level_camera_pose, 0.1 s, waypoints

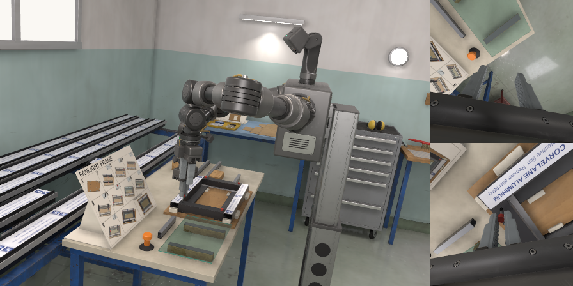R -66 679 1682, 0 100 -1, 64 1 77, 12. L -47 467 1295, -1 100 0, 46 0 -89, 50. Base. Camera 1593, 3 25 97, 99 -11 0
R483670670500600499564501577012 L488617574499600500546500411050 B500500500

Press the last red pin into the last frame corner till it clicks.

R483672670501600500564500577000
